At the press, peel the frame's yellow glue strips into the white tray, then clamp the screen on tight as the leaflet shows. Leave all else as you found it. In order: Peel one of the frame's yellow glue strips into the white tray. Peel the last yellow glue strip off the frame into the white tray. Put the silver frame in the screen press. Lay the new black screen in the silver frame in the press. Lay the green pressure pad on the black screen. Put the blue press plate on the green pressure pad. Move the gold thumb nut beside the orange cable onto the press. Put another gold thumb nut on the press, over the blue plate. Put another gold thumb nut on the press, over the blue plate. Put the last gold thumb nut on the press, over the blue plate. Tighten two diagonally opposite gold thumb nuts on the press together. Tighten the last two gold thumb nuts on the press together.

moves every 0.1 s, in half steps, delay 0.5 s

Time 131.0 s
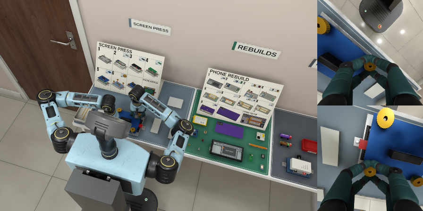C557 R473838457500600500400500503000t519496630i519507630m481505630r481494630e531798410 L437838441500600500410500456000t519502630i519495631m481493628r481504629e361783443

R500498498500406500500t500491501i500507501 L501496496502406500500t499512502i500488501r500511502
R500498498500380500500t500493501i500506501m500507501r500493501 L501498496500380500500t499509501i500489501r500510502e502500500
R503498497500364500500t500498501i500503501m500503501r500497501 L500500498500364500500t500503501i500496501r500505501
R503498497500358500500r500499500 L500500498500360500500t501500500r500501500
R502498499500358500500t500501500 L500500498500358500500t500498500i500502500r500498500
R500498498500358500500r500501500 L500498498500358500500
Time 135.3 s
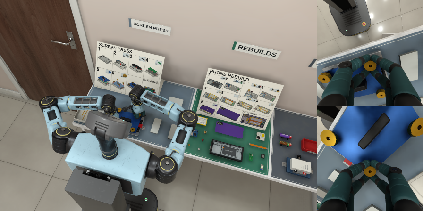C557 R473838457500600500455500589000t519494632i519508632m481507632r481491631e536781412 L437838441500600500419500558000t518508631i519493631m481492631r481507631e362793440

R499498496500642500500t499513494i500481490m500480489r500519490 L500498498500642500500i500518490
R499498498500644500500 L500498498500644500500
R500498498500644500500 L500498498500644500500
R500498498500644498500 L500498498500644500500
R500498498500644498500 L500498498500644498500
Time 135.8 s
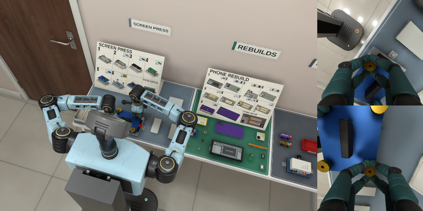C557 R473838457500600499516501599000t519494631i519506631m481506631r481494631e535783412 L437838441500600500468500595000t519505630i519494630m481494630r481505630e362791441

R499498498500644500500 L500498498500644500500
R500498498500644500500 L500498498500644500500
R500498498500642500500 L500496498500642500500
R500498498500642500500 L500496498498642500500e499484504
R500498498500642500500 L500498498498642500500
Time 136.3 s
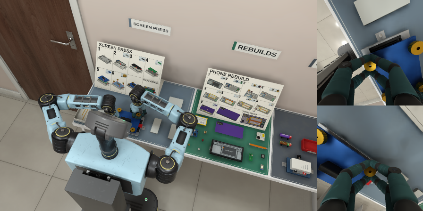C557 R473838457500600500596501527000t519495631i519505631m481506631r481495630e535785412 L437838441499600500573500568000t519505630i519494631m481494630r481505630e362789441

R500498498500644500500 L502498499500644500500
R500498498500644500500 L500498498500644498500
R500498498500644500500e492522498 L500496498500644498500
R500498498500644500500 L500496498500644500500
R500498498500644500500 L503498497500644500500
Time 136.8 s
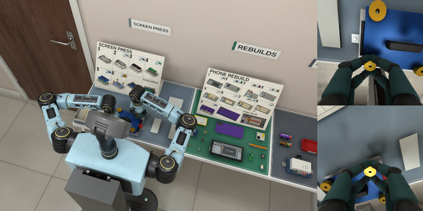C557 R473838457500600500572500431000t519495631i519505631m481506631r481495630e535787411 L437838441500600500596500472000t519505630i519494630m481494630r481505630e361787442

R500498498500644500500 L503498497500644500500
R500498498500642500500 L501498496500642500500e501488502
R499498498500642500500 L500496498500642500500
R500498498500642500500 L501496496500644500500
R500498498500620500500 L501496496500618500500
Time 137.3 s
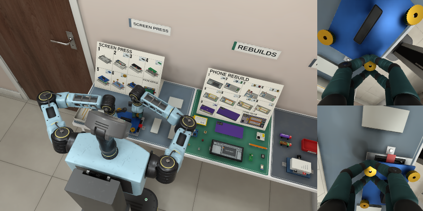C557 R473838457500600500476500403000t519495631i519505631m481506631r481495630e534791411 L437838441500600500524500403000t519505630i519494630m481494630r481505630e361785442

R500498498500576500500 L501496496500574500500
hold
hold
L500498498500502500500
hold
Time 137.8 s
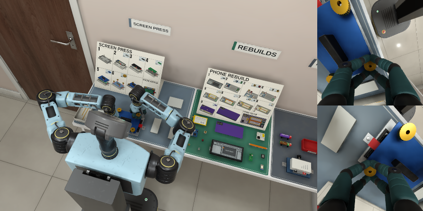C557 R473838457500600500408500461000t519495631i519505631m481506631r481495630e533795410 L437838441500600500437500423000t519505630i519494631m481494630r481505630e361783443

hold
R500498498500498500500i500482490 Lt499491496i500515492m500514493r500485492
R500498498500492500500t500507496i500488493m500487493r500512494 L501496496500494500500t499495497i500510495m500509495r500490495
R500498498500470500500t500498499i500500498m500499498r500500498 L501496496500470500500t499503500i500500499m500499499r500501499
R500498498500440500500t500492500i500508500m500508500r500492500 L501496496500440500500t500509501i500493501m500492501r500508501
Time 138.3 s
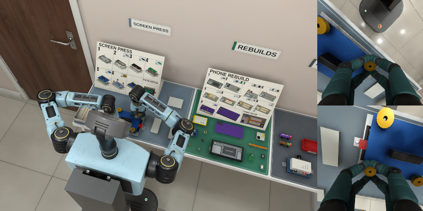C557 R473838457500600500400500504000t519495631i519505631m481506631r481495630e532797410 L437838441500600500410500457000t519505630i519494630m481494630r481505630e361783443

R500498498500406500500t500491500i500509500m500509500r500491500 L500498498500406502500t500509501i500492501m500492501r500509501
R500498498500380500500i500508501r500493501 L500498498500380502500t500507501i500492501r500510501
R500498498500366500500i500505501 L500500498500366502500e504504501
R500498498500360500500i500502500 L500500498502360500500t500501500i500498500r500502500
R501498496500358500500 L500498498502358500500
R501498496500356500500 L501498496502356500500
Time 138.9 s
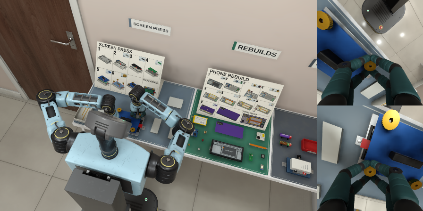C557 R473838457500600500401500489000t519492630i519507630m481507631r481493630e532796410 L437838441500600500417500444000t519508630i519493630m481491630r481507630e361783443

R501500496500356500500 L501498496500356500500r500499500
R500500498500356502500 L501500496500356500500
R500500498500358502500 L500500498500358500500
R500498498500358500500 L500498498502358500500e500502500
R500498498502358500500 L500498498502358500500
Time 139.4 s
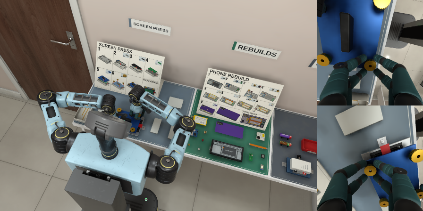C557 R473838457500600500450500414014t519485631i519515631m481515631r481486631e534792411 L437838441500600500496500400014t519515631i519485631m481485631r481516631e361784442

R502498499502356500500 L500498498502356500500
R502498499500356500500e502494500 L500500498500356500500
R501498496500356500500 L502500499500356500500
R501498496500358500500 L502498499500356500500
R500498498500358500500 L500498498500358502500
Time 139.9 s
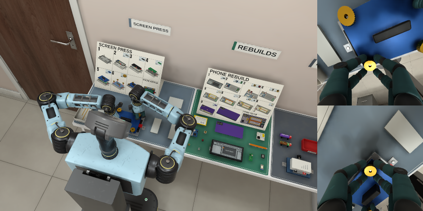C557 R473838457500600500549500413014t519485631i519515631m481515631r481486631e535788411 L437838441500600500584500446014t519515631i519485631m481485631r481515631e361786442

R500498498500358500500 L501498496500358502500
R500500498500356500500 L501500496500358502500
R500500498500356500500 L501500496500356500500
R500498498500356502500 L500500498502356500500
R500498498500358502500 L500500498502356500500e500506498
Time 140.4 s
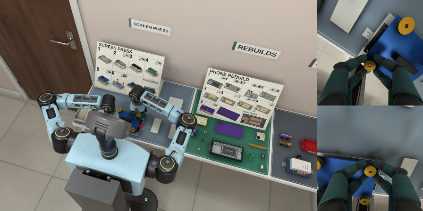C557 R473838457500600500600500498014t519485631i519515631m481515631r481486631e535786412 L437838441500600500589500545014t519515631i519485631m481485631r481515631e361788442

R501500496500358500500 L500498498500356500500
R502500499502358500500 L500498498500358500500
R502498499500364500500 L500498498500364500500
R502498499500402500500 L500500498500404500500
L500500498500448500500
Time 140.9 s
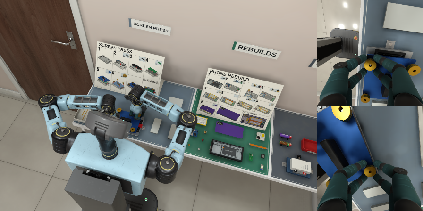C557 R473838457500600500552500585014t519485631i519515631m481515631r481486631e535783412 L437838441500600500506500600014t519515631i519485631m481485631r481515631e362791441

L500500498
R500498498500496500500
hold
hold
R499500496t500504500i500496500m500495500r500505500 Lt500495500i500506500m500505500r500495500
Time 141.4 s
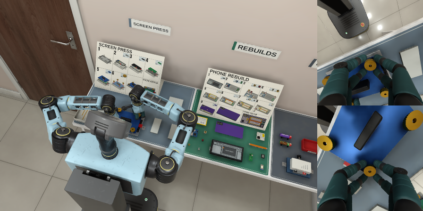C557 R473838457500600500459500591014t519485631i519515631m481515631r481486631e536781412 L437838441500600500421500561014t519515631i519485631m481485631r481515631e362793440

hold
R499502496500502500500r500505500 Lt500495500m500505500r500495500
R500500498t500504500i500496500m500495500r500505500 L500500498500502500500t500495500i500506500m500506500r500495500
R500500498500504500500t500504500i500496500m500495500r500506500 L500500498500504500500t500495500i500506500m500506500r500495500
R500498498500510500500i500496501m500500499 L500500498500510500500t500499500r500495500
R500498498500530500500t500504500i500496500m500501499 L500500498500530500500t500495498i500507497m500506497r500494497
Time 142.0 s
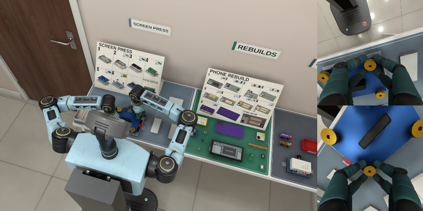C557 R473838457500600500452500588013t519486631i519515631m481514631r481486631e536781412 L437838441500600500417500555012t519514631i519486631m481486631r481514631e362793440

R500500498500556500500t500504500i500495500 L500500498500556500500t500490496i500514493m500513494r500487494
R500500498500590500500t500503498i500494497m500491497r500509496 L500500498500590500500t500489495i500516492m500515492r500485492
R500500498500616500500t500507496i500488494m500485494r500514493 L500498498500616500500
R500498498502634500500t500509495i500486492m500482493r500516491 L500498498500634500500t499490496i500516492m500514493r500485493
R499498498502640500500t500510496i500485492m500483493r500518491 L500498498500640500500t499490495i500518491m500516492r500483492
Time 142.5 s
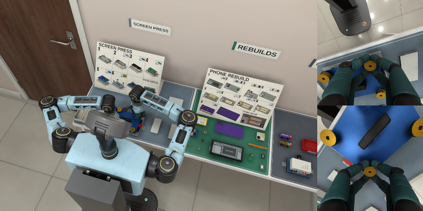C557 R473838457500600500454500589001t519492631i519509631m481509631r481492632e536781412 L437838441500600500418500557000t519508632i519493632m481493632r481508632e362793440

R499498498502642500500t499511495i500483491m500481491r500519489 L500498498500642500500t499489494i500520489m500517490r500481490e500482506
R499498498500644500500m500481490r500520489 L500498498500644500500t500488494m500518490
R499498498500644500500e496516499 L500498498500644498500
R499498498500644500500 L500498498500644498500
R500498498500642500500 L500498498500644498500
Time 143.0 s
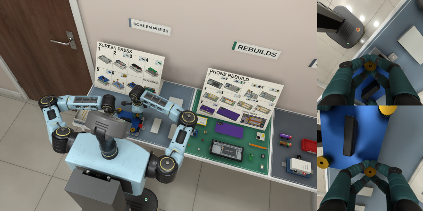C557 R473838457500600500516500599000t519494630i519506630m481507630r481495631e535782412 L437838441500600499468501595000t519505631i519494632m481495631r481506631e362792441

R500498498502644500500 L500498498500644500500t499489494
R500498498502644500500 L500498498500644500500
R499498498500644500500 L502498499500642500500
R499498498500642500500 L500498498500642500500
R499498498500642500500 L500498498500642500500
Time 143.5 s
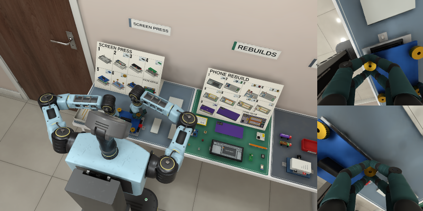C557 R473838457500600500593500537000t519495630i519506630m481506631r481495631e535784412 L437838441500600500565500576000t519505630i519494632m481495630r481506631e361789441

R500498498500644500500e495520497 L500498498500644498500e499484504
R500498498500644500500 L500498498500644498500
R499498498500644500500 L500498498500644500500
R499498498500642500500 L500498498500644500500
R499498498500642500500 L502498499498644500500
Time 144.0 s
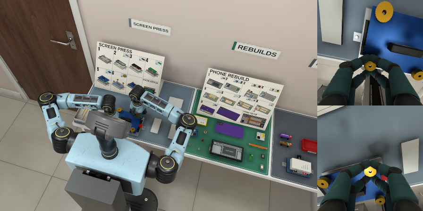C557 R473838457500600500585500447000t519495630i519506630m481506631r481495631e535787412 L437838441499600500600500492000t519505630i519494632m481495631r481506631e362787442

R499498498500644500500 L500498498498644500500
R499498498500644500500 L500498498500642500500
R500498498500644500500 L501498496500642500500
R500498498500642500500 L501498496500642500500
R500498498500636500500e489524495 L501498496500636500500
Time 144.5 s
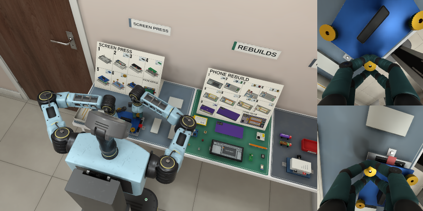C557 R473838457500600500497500400000t519495630i519506630m481506631r481495631e534791411 L437838441500600500544500410000t519505630i519494632m481495630r481506631e361785442

R499498498500598500500 L500496498500598500500
L500496498500554500500
hold
Rt500509496i500485493m500486493r500515492 Lt500492496i500515492m500512493r500486493
Rt500507497i500488494m500489495r500512494
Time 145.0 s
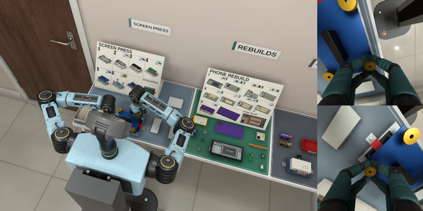C557 R473838457500600500408500461000t519495630i519506630m481506631r481495631e533794410 L437838441500600500437500423000t519505630i519494632m481495630r481506631e361784443

hold
hold
Lm500513494
L501496496
hold
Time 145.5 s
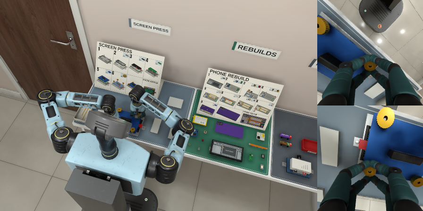C557 R473838457500600500400500503000t519495630i519506630m481504630r481497630e532797410 L437838441500600500410500457000t519505630i519494632m481495630r481506631e361783443

hold
Lt499492497
R500498498500494500500t499504498i500493496m500494497r500507496 L501496496500494500500t499496498i500509495m500508496r500491496
R500498498500472500500t499497500i500502499m500503500r500496499 L501496496500470500500t499504500i500499498m500498499r500501499
R501498496500442500500t499492501i500508501m500510501r500489501 L501498496500440500500t500509500i500492499m500491500r500507500
R501498496502406500500t500491501i500508501m500511502r500488501 L501498496500406500500i500492500m500491500r500508500e502500500
R503498497502380500500t500492501i500508501m500511501r500489501 L501498496500380500500t500506501i500492501m500492501r500508501
R502498499500364500500i500504500m500506500r500493500 L502498499500366500500i500496500m500495500r500504500
R502498499500360500500t500499500m500502500r500498500 L500498498502358500500m500498500
R500498498500358500500t500501500r500501500 L500500498501358502500
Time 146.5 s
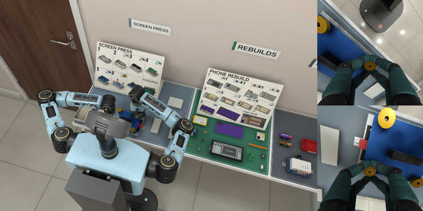C557 R473838457500600500400500498000t519494630i519506630m481504630r481497630e532797410 L437838441500600500412500452000t519506630i519493631m481494631r481507631e361783443

R500498498500358500500m500499500 L500500498500356500500m500501500
R500498498500356500500 L500498498500358500500
R500498498500356500500 L500498498500356500500e498502500
R500500498500356500500 L500500498500358500500
R501500496502358500500 L500500498502356500500
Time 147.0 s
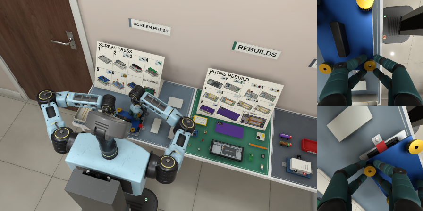C557 R473838457500600500433500426015t519484631i519515631m481516631r481484631e533793411 L438838441500600500475500403013t519515631i519485631m481485631r481515631e361784443

R500498498502358500500 L501498496502356500500
R501498496502358500500 L501498496502356500500
R500498498500356500500 L500498498500358500500
R500500498500356500500 L500500498500358500500
R502500499500356500500 L500500498500358500500
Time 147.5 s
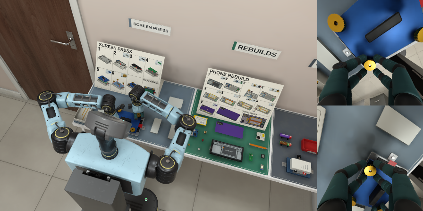C557 R473838457500600500530500405013t519485631i519515631m481515631r481485631e534789411 L437838441500600500571500430013t519515631i519485631m481485631r481515631e361785442

R502498499500358500500 L500500498500356502500
R501498496500358500500 L500498498500356502500
R500498498500358500500 L502498499500356500500e504508499
R500498498500356500500 L501498496502358500500
R500498498500356500500 L501498496502358500500
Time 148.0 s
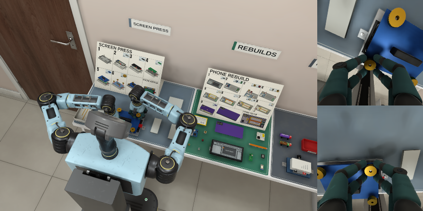C557 R473838457500600500598500478013t519485631i519515631m481515631r481485631e535786412 L437838441500600500597500526014t519515631i519485631m481486631r481515631e361788442

R501500496500356500500 L500500498500358500500
R500498498500358500500 L500500498500356500500
R502498499500358500500 L500500498500356500500
R500498498500364500500 L500500498500364500500e502506499
R501500496500402500500 L500498498500404500500
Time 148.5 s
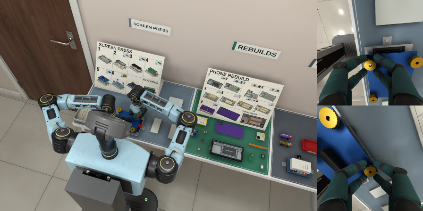C557 R473838457500600500569500573013t519485631i519515631m481515631r481485631e535783412 L437838441500600500527500596014t519515631i519485631m481486631r481515631e362790441

L500498498500448500500
R500500498500482500500
hold
hold
R500498498
